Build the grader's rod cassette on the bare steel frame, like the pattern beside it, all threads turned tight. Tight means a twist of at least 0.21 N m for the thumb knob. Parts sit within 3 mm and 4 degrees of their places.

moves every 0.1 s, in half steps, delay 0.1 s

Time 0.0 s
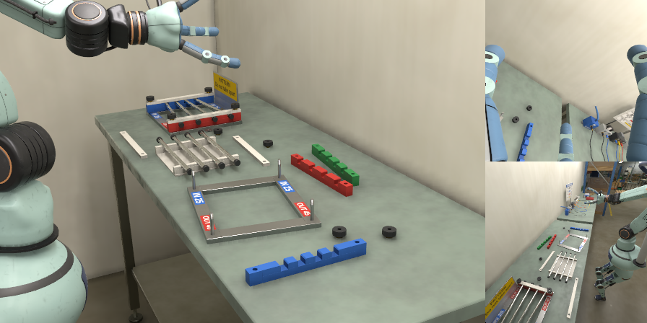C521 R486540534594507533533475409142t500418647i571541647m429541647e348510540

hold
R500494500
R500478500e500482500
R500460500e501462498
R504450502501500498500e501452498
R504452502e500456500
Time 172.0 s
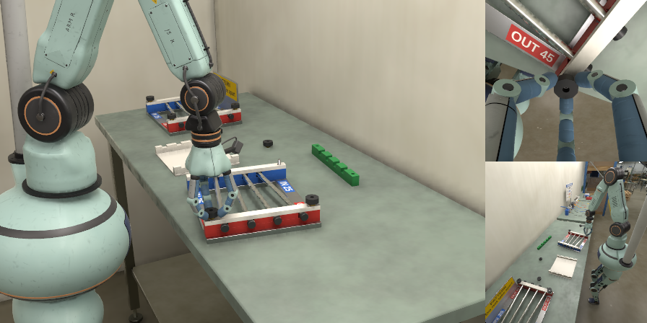C521 R474634533500600500521500402024t500480646i518510646m483510646e435495544

R500500500502620501500m508494496
R500500500502620501500
R500500500500622500500t500508497i490495495m509493495
R499500502500620500500t500509497i489494495m511492494
R499500502500620500500t500510496i488494494
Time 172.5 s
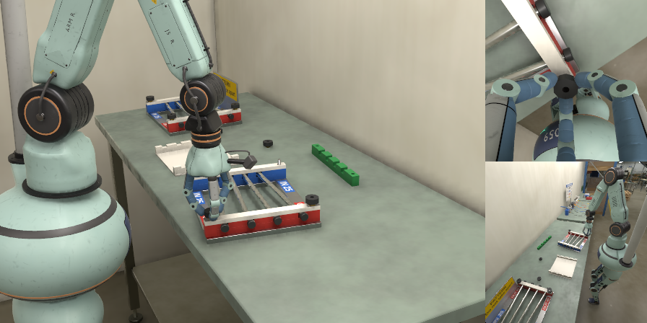C521 R474635533500600500421500438024t500480646i517510646m483510646e436495544

R500500500500612500500
R500500500500570500500t500509497i488495495
R500500500500524500500t500508497i489495496m510492495
Rt500506498i491496497m508493496
Rt500505498i494498497m505495497
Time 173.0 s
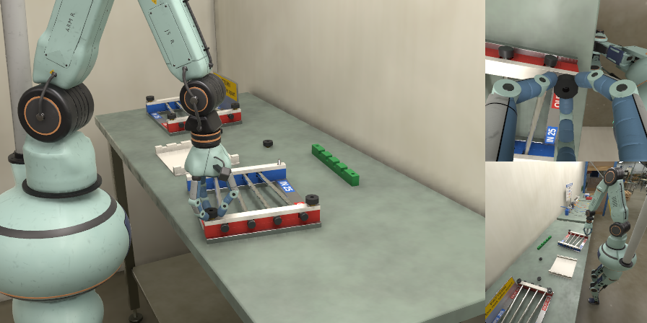C521 R474635533500600500400500509024t500480647i517510646m483510646e436495544

Rt500503499i495499498m504496498
R500500500500502500500t500501499i498499499m502499499
R499500502500494500500t500499500i501500500m499500500
R500500500500452500500t500497500i503501500m498501500
R500500500500406500500t500495500i504502500m496502500
R500500500500386500500t500495500i504503500m495504500
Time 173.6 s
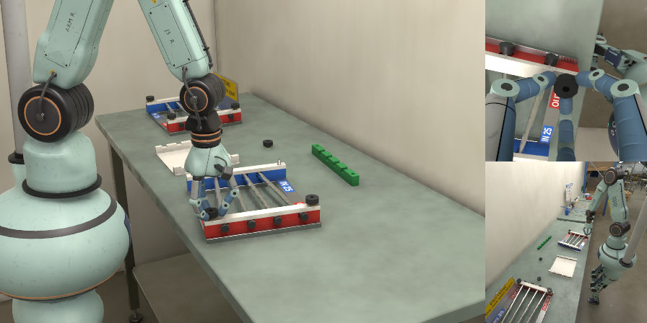C521 R474634533500600500400500495028t500478647i519511647m481510646e435495544

R500500500498380499500t500497500i503502500m496503500
R500500500498378499500m498501500
R500500500500378500500
R500500500499380502500
R500500500499382502500
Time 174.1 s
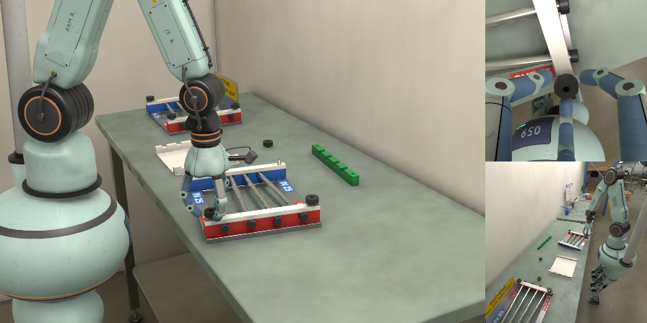C521 R474634533500600500460500408037t500473647i523513647m477513646e435495544

R500500500500380500500
R500500500500380500500
R500500500500380500500
R500500500499380502500
R500500500499380502500
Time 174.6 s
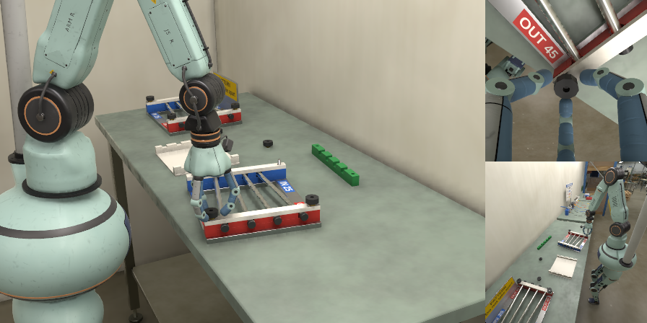C521 R474634533500600500565500424037t500473647i523514647m477513646e435495544

R500500500500380500500
R500500500500382500500
R500500500500380500500
R500500500500380500500
R500500500498380499500
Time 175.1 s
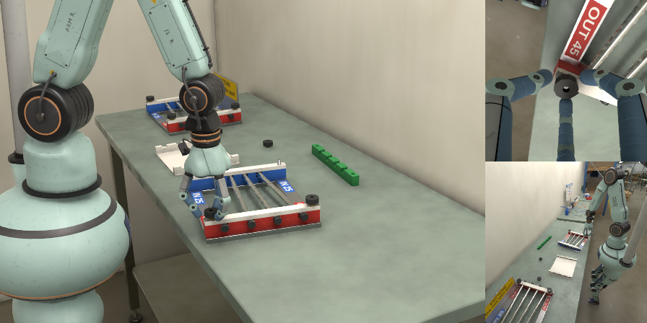C521 R474634533500600500597500525038t500473647i523514647m477513646e435495544

R500500500497380501500
R500500500499380502500
R500500500500380500500
R500500500500380500500
R500500500498380499500
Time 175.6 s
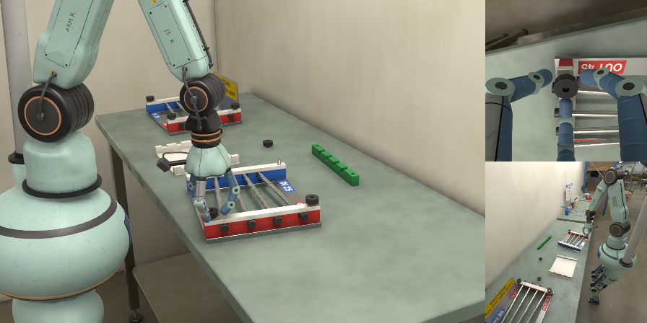C521 R474634533500600500519500598038t500473647i523514647m477513646e435495544

R500500500498380499500t500506500i496497500m504498500
R500500500499380502500
R500500500499388502500t500506500i496498500
R500500500500430500500t500501500i499500500
R500500500500480500500t500504498i496498498m503498498
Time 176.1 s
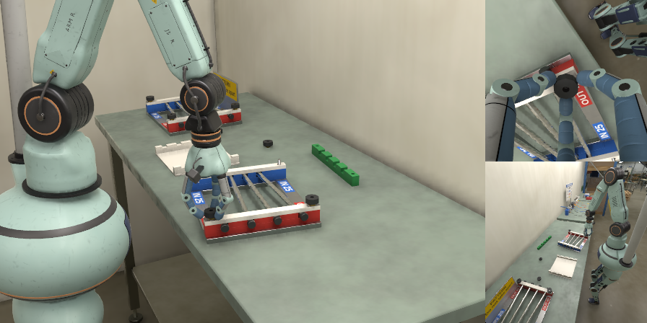C521 R474634533500600500421500562029t500478647i520511647m480511646e435495544

R500500500500544500500t500507496i492495496m508496496
R499502502500594500500t500508496i492495496m508496496
R499500502501618498500t500507497
R498500499501620498500t500508497i491496496m506495497
R498500499500620500500t500509497i489496496m507495497
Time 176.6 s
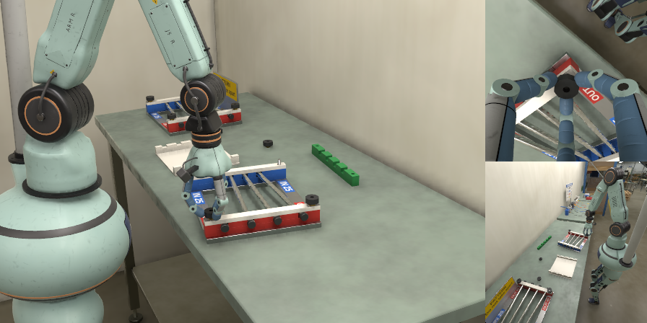C521 R474635533500600500457500590024t500480646i518509645m483510645e436495544

R499500502502618501500t500510496i488495495m509494496
R499500502502620501500i489494495
R500500500500620500500
R500500500500620500500i490494495
R499500502501620498500
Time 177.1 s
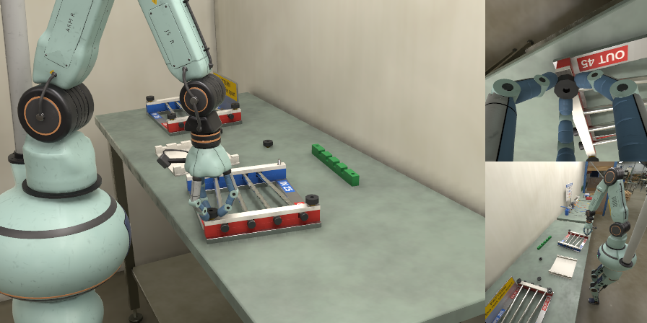C521 R474635533500600500563500578024t500480646i517510645m482510645e436495544

R500500500501620498500
R500500500500620500500
R502500501502620501500
R502500501503620499500
R500500500501620498500
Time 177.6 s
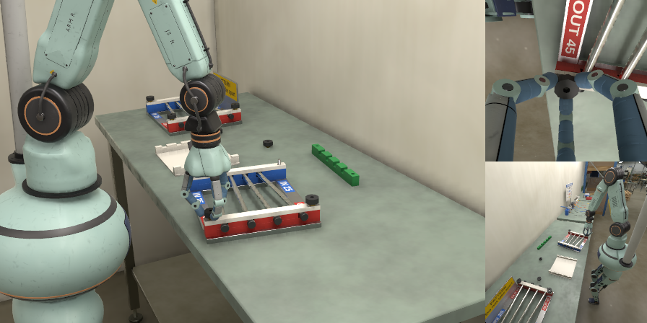C521 R474635533500600500597500478024t500480646i517510645m482510645e436495544

R500500500500622500500
R502500501500620500500
R500500500500620500500
R500500500501620498500
R500500500501620498500
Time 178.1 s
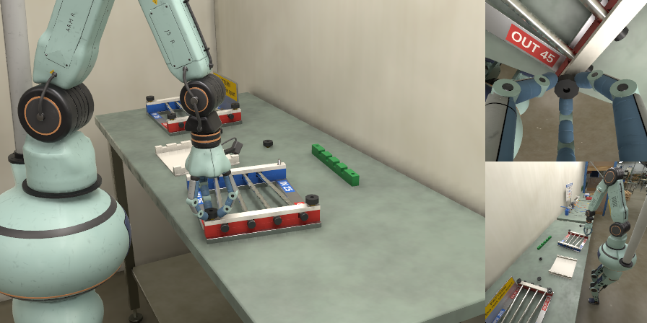C521 R474635533500600500522500402024t500480646i517510645m483510645e436495544

R500500500500620500500
R500500500500620500500
R500500500500620500500
R500500500501620498500
R500500500501620498500
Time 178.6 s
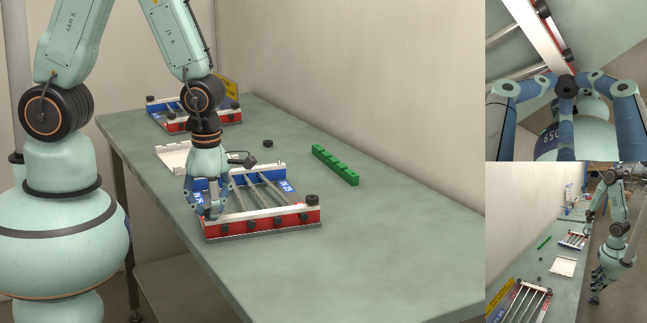C521 R474635533500600500422500438024t500480646i517510645m483510645e436495544

R498500499500612500500
R498500499500570500500
R500500500500526500500
Rt500508497i491495496m507495497
Rt500506497i493496497m505497498
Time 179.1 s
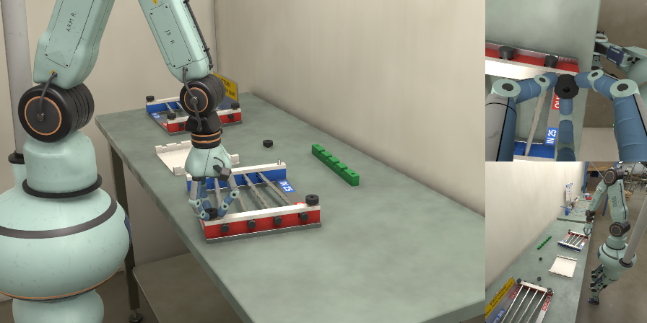C521 R474635533500600500400500510024t500480646i517510645m483510645e436495544

Rt500505498i495497498m504497499
R500500500500500500500t500502499i498499499m501499499
R500500500500494500500t500499500i501500500m499500500
R500500500500452500500t500497500i502501500m498502500
R500500500500406500500t500497500i503502500m497502500
R500500500500386500500
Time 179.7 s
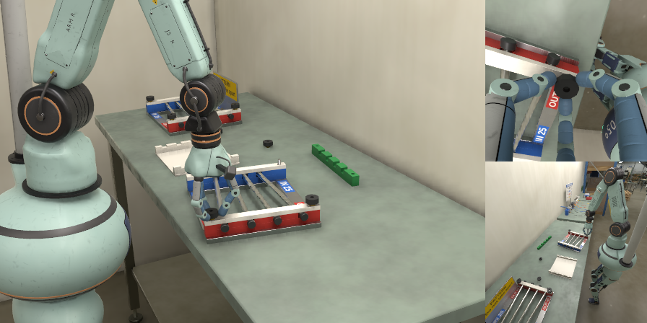C521 R474635533500600500401500485029t500478646i519511646m480511645e436495544

R500500500500384500500m500500499
R500500500500380500500t500498500m500501500
R500500500500380500500t500498500i501501500m499501501
R500500500498382499500t500498500i502501500m498501501
R500500500498382499500i502501501m498501501
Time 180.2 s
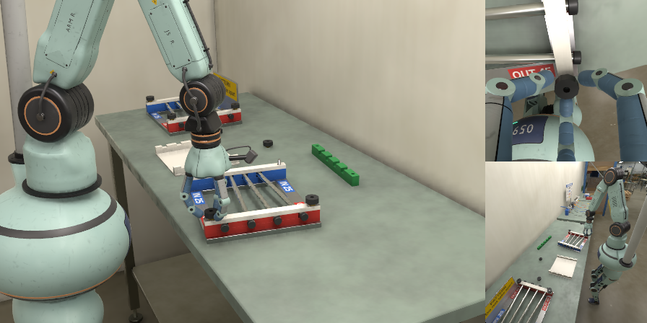C521 R474635533500600500469500405034t500475646i522513646m479512646e436495544

R500500500499382502500
R500500500499382502500
R500500500500382500500
R500500500500380500500
R500500500499380502500
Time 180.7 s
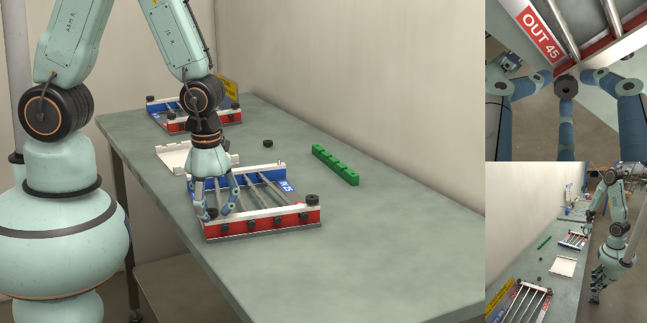C521 R474635533500600500571500430037t500474646i523513647m478513646e436495544

R500500500499380502500
R500500500500380500500
R500500500500380500500
R500500500500382500500
R500500500500380500500
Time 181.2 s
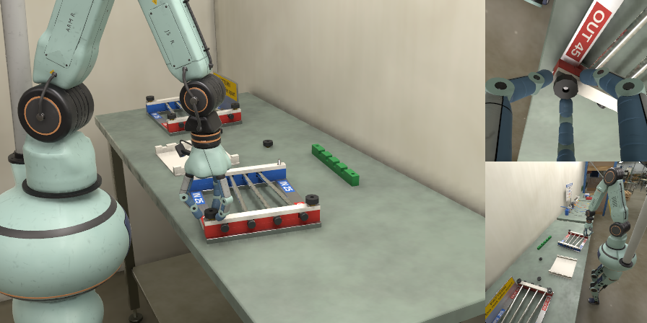C521 R474635533500600500594500534037t500474646i523513647m478513646e436495544

R500500500498382499500
R500500500498382499500
R500500500499382502500
R500500500499380502500
R500500500500380500500
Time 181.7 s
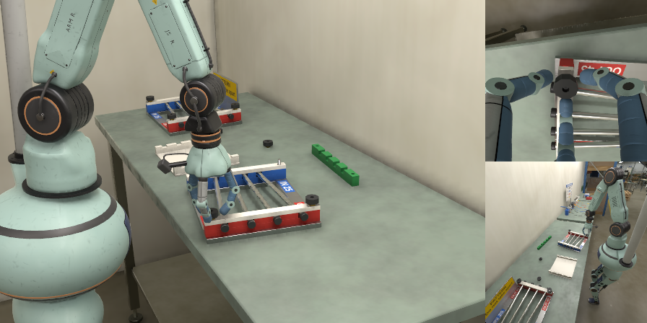C521 R474635533500600500512500599037t500474646i523513647m478513646e436495544

R500500500500380500500t500504500i495497500m503498500
R500500500498380499500
R500500500498388499500t500504501i495497500m503498501
R500500500500428500500t500504501i496498500m504498501
R500500500500480500500t500501500i498499499m501500500
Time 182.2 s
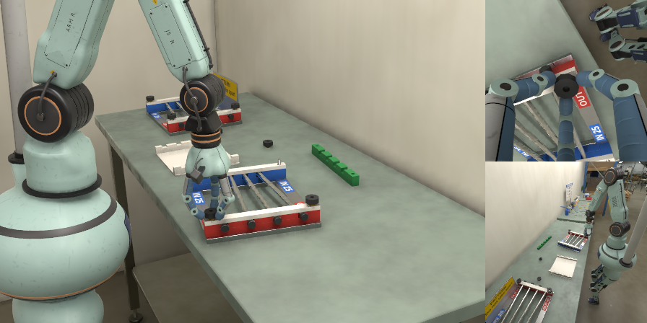C521 R474635533500600500420500559028t500478647i519511647m480511647e436495544

R500500500500542500500t500504498i494496497m505497497
R500500500500590500500t500507496i489493494m510494494
R500500500500612500500i490494495m509494495
R500500500500616500500t500509496i488494494m510493495
R500500500501616498500t500510496i486493493m512492494
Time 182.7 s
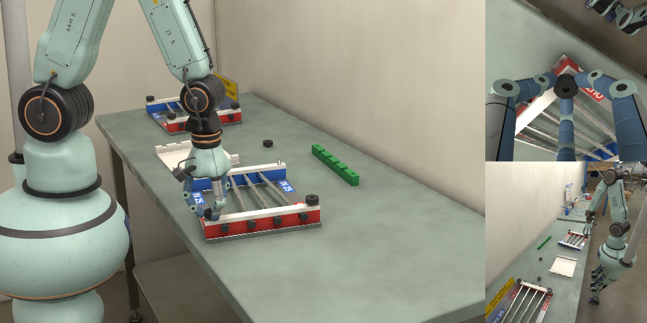C521 R474635533500600500468500595024t500480646i517510646m483511646e436495544

R500500500501614498500t500512495i484492492m514491493
R500498500502614501500t500513493i482491490m515490491
R500498500502616501500
R500500500500616500500t500513494
R500498500500616500500m515490491
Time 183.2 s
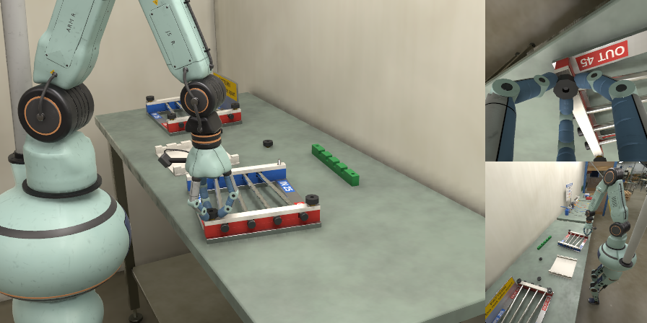C521 R474635533500600500568500573023t500480645i516510646m483510645e436495544

R500498500501616498500
R498498499501614498500
R498498499500616500500
R500498500500616500500
R500498500501614498500
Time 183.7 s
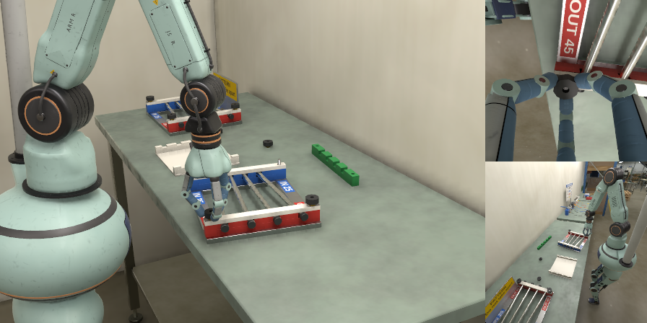C521 R474635533500600500597500474023t500480646i516510646m483510645e436495544

R500498500501614498500
R499498502502616501500
R499500502502614501500t500508497i489493495m509492495
R500500500501614498500t500508496i488493494m510490494
R500498500501614498500t500510495i485493492m511489493
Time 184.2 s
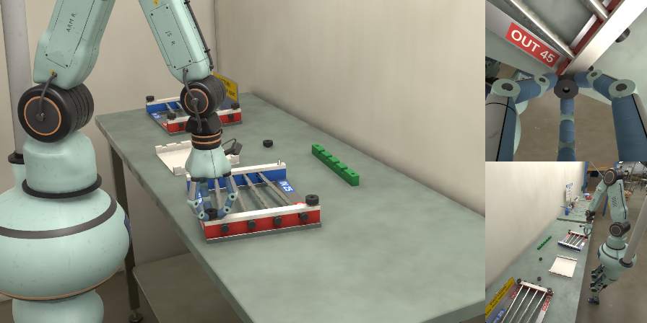C521 R474635533500600500525500403024t500480646i518508646m484511645e436495544

R502500501500608500500t500512494i481494490m512488492
R502500501500600500500t500513494i478495489
R500498500500596500500i478499491m511485493
R500498500500588500500i478503491m509482492
R500498500500556500500i477505491m508480492
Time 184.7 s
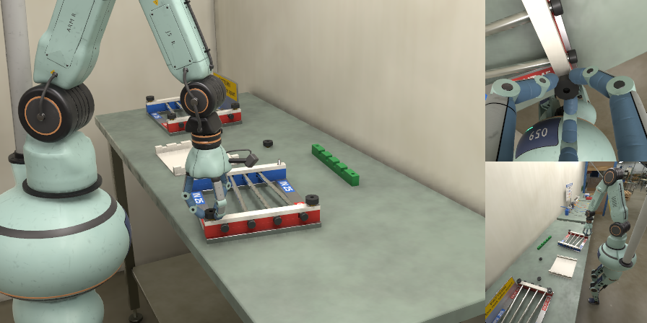C521 R474635533500600500436500423022t500481645i519502645m487515645e436495544

Ri477506491m507478491
R498498499i476507491m506477491
Ri476508491m506476491
Rt500508497i482504494m507484494
R498498499500504500500t500503499i494501499m502495499
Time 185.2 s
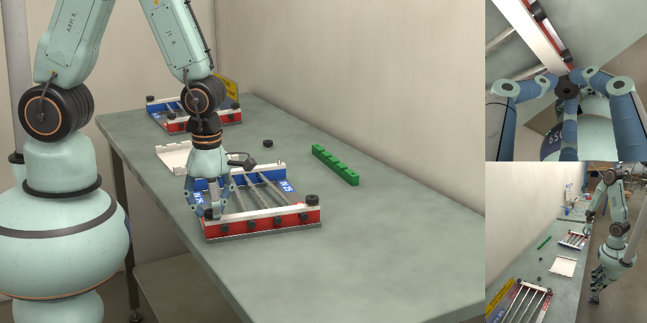C521 R474635533500600500425500434022t500481645i519502645m487515645e436495544

Rt500499500i501501500m499501500
Rt500497500i502502500m497501500
R498498499t500496500i503504500m496501500
Ri502503500
Rt500499500
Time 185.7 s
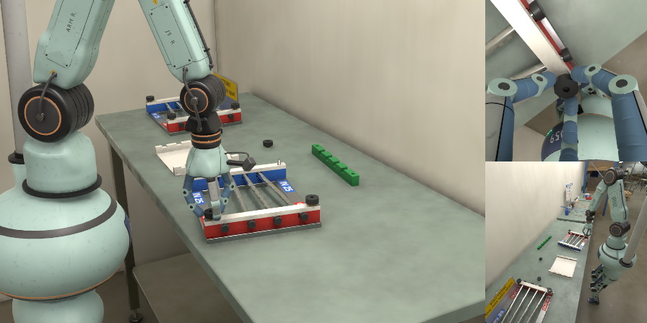C521 R474635533500600500424500435030t500477646i522503645m484517645e436495544

R502496501
R501478504500498500500t500499500i501505500m497499500
R502460511499490497500t500498501i501507501m495498501
R511466544498462493500t500497501i500507501m495497501
R520482578498434489500i500505501m496498501
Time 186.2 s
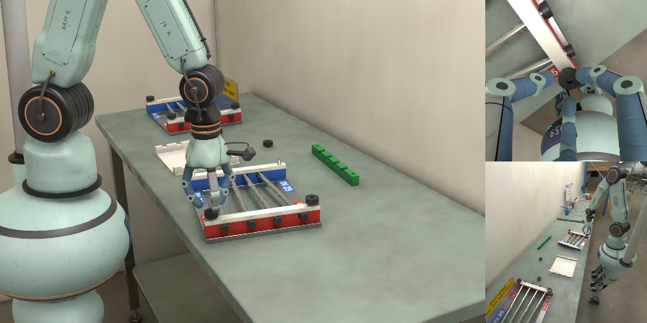C521 R475629535501600500428501431034t500475646i523509646m480516646e431493545

R527492602494418485500
R528496611495410484500t500499500
R530496618496404482500i500501500
R532496618496406480500t500499500i501501500m499500500
R540496619494406479500
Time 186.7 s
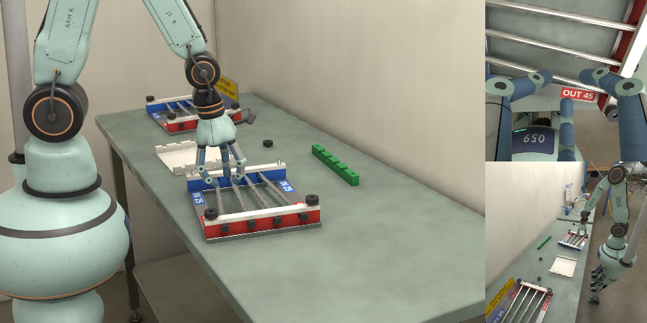C521 R482627563516599501500501400037t500473646i523513646m477514646e427492554

R547498617494408481500
R548500620493410483500
R543500622490410486500
R538502625487410489500
R536502626486410491500
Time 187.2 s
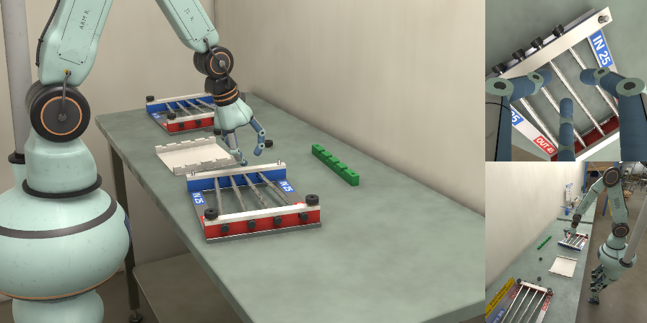C521 R494627595525596511575488435039t500473646i524513646m477514646e432495564

R531504627485412495500
R527504627482410498500m499500500
R519506625480408502500
R516506621480408504500
R519506614479414506500
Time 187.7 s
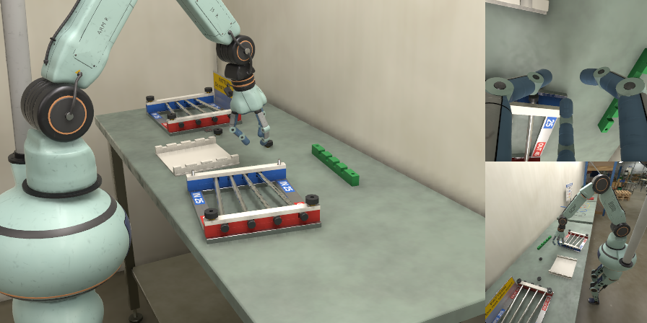C521 R500628629516598513597482516039t500473646i524513646m476514646e442504580

R521506602483422507500
R523506594485428508500
R525506589487434506500
R524506586490436505500
R523506582492440504500
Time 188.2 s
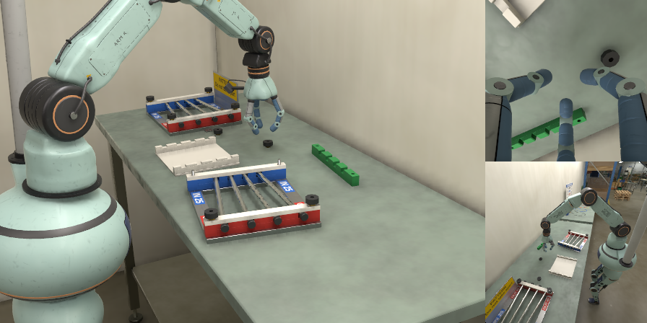C521 R505629655503600504564495576039t500473646i524513646m476514646e451521598

R521512575495444503500
R519520568497450501500
R514532547498468499500
R508538522500484500500
R503526505
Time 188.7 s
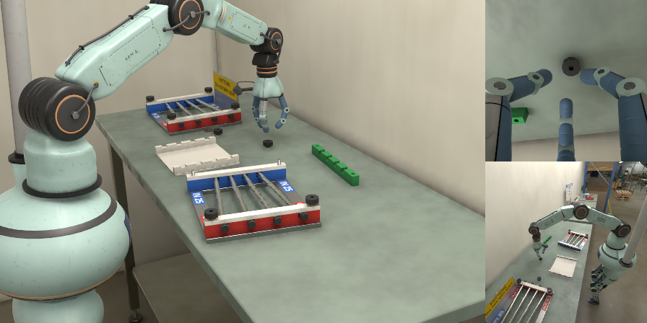C521 R510635672500600499528501596039t500473646i524513646m476514646e456542610

hold
hold
hold
R498522506
R495542509
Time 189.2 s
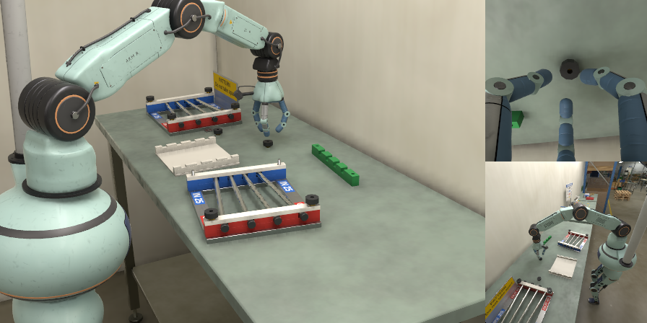C521 R510638672500600500526500596039t500473646i524513646m476514646e456544611

R496550507
R499542504
R499524502
hold
hold
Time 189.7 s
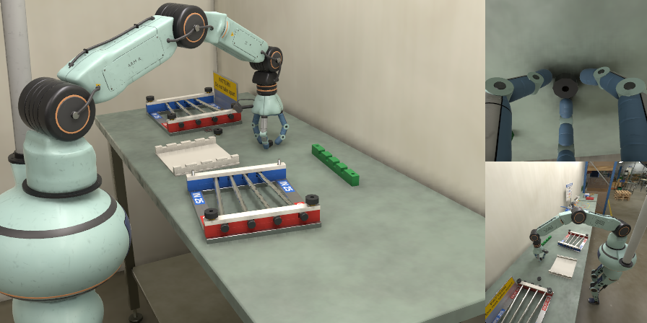C521 R509647674500600500526500596039t500473646i524513646m476514646e457550613

Rt500505500i496498500m504498500
hold
Rt500505500i496498500
Rt500504500i496498500m504498500
Rt500501500i499500500m501499500
Rt500504498i495497498m505497498
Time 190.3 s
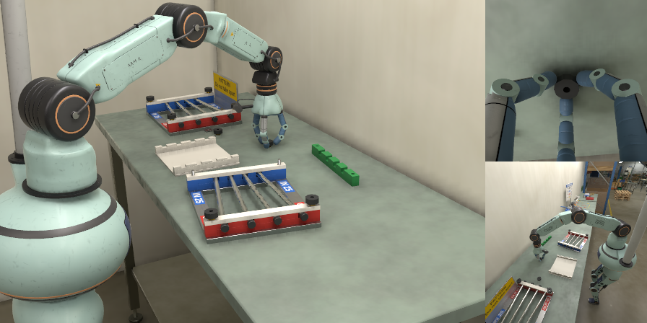C521 R509647674500600500526500596028t500479647i519511647m480512646e457550613

Rt500506498i492495497m507496497
Rt500505499i494496498m506497498
Rt500505498i494496497m506496497
Rt500506498i492496497m507495497
Rt500507497i491496496m508495496
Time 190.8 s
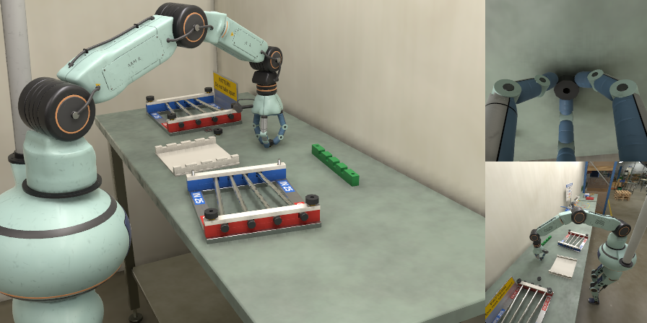C521 R509647674500600500526500596024t500481646i518510646m482510646e457550613

hold
Ri492495496m509495496
R500496500i491495496
R501474498t500507497m510495496
R500450494501494498500i491495496
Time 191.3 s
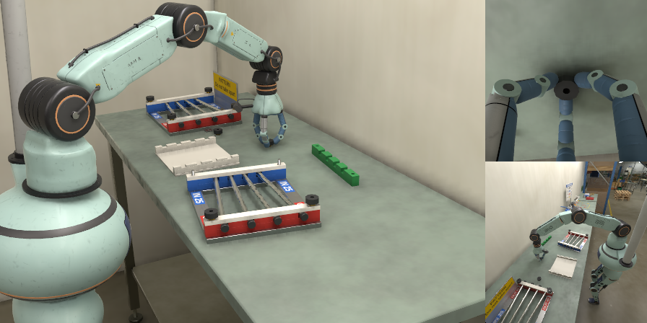C521 R509647674500600500526500596024t500481646i517510646m482510646e457550613

R501432477501478496500t500508497
R502428456504460493500i490494495m510494495
R503444435506444489500
R502460418504430487500t500508496i489494495m511493495
R504468413501422485500t500509496m512493495
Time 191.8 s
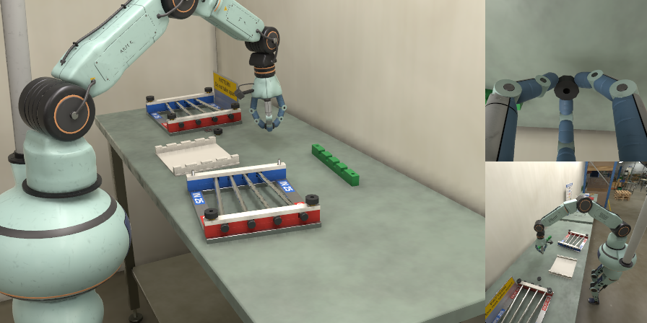C521 R510631663506600505492495600023t500481646i517510646m482510646e454532605

R510468408499416483500
R509470406496414486500i488493494m512493494
R507474405491416489500
R504478406487416494500t500508496i489494494
R503482408484416497500
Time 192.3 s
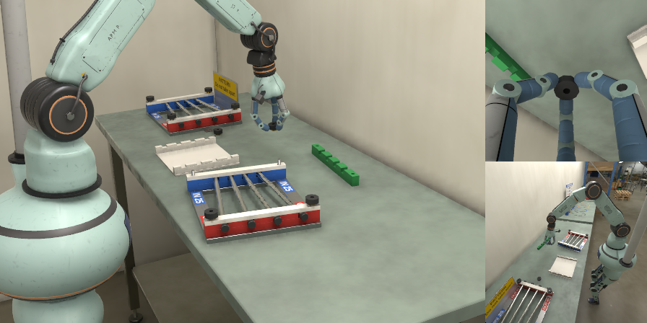C521 R512623638512599511424502565023t500481646i517510646m482510646e449513587

R504484406482414502500i489494495m511494495
R503488408481416506500
R505492411482418509500t500509496i488494495m512493494
R506498420486426510500
R506516445491450508500
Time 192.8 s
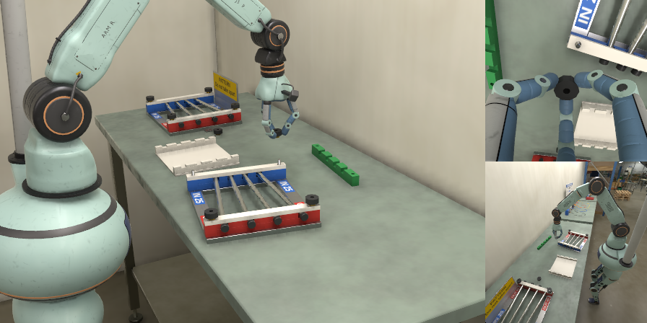C521 R513620613503600503400503493023t500481646i517510646m482510646e449508577

R503532473495474503500
R501526492497490501500
hold
R500500500
hold
R500504500
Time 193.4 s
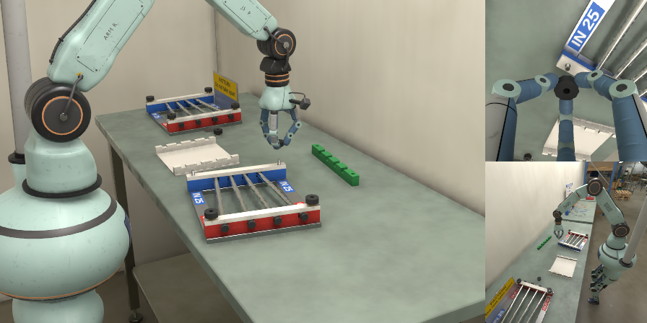C521 R513624607500600500403500475023t500481646i517510646m482510646e452509575

R501522498
R501540496
R503542497
R501532498
R500516500
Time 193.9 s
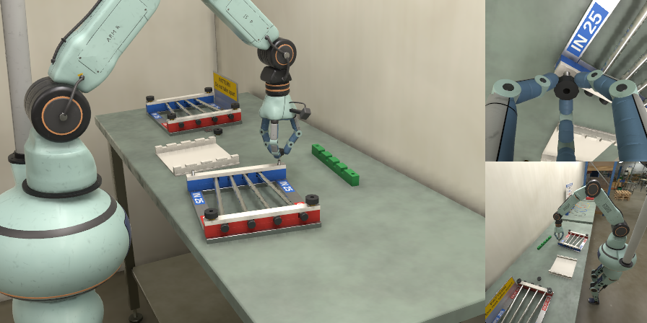C521 R514631607500600500403500475023t500481646i517510646m482510646e455512576

R498508499
hold
hold
R498502499
R500498500
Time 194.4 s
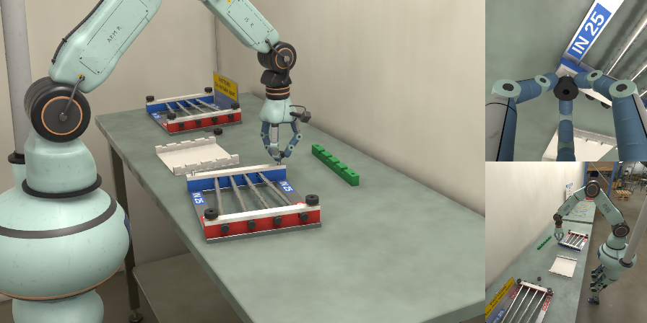C521 R514632607500600500403500475023t500481646i516510645m482510646e456513577

R500504500
R500510500
R498510499
hold
R500510500500500500500
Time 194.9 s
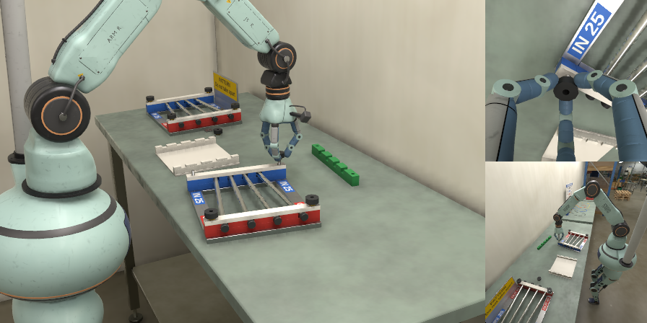C521 R514632607500600500403500475023t500481646i516509645m482510646e456513577

hold
R498508499
R499502497504506501500
R501498498506510502500
R501504496506508502500
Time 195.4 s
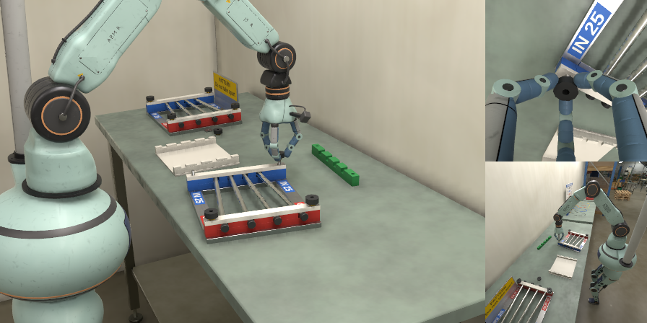C521 R514632606500600501403501477023t500481646i516509645m482510646e455513576

R501512496506506500500
R501512498
R500504500500502500500
hold
hold
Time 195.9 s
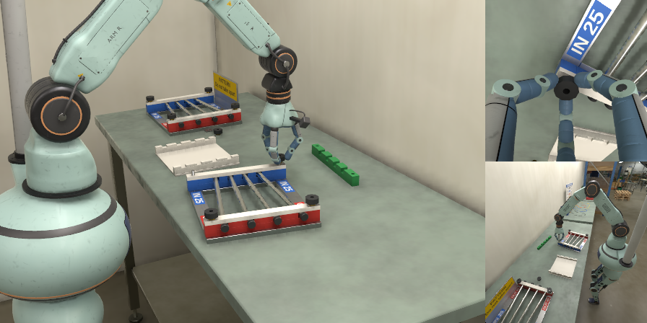C521 R514634606500600505402501482023t500481646i517510646m482510646e456513575

R500506500
R500510500500508500500
R499508502501550503500
R499508502501594504500
R499508502500616506500
